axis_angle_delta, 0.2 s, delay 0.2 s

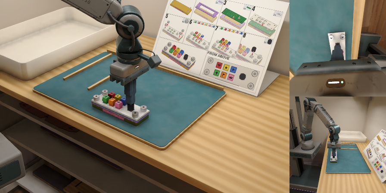R 444 -270 852, -1 0 -100, -99 -17 0, 0. Camera -167 -991 1428, 58 63 -52, 73 -68 0

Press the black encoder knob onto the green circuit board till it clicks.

position: 0.0 0.0 -1.2
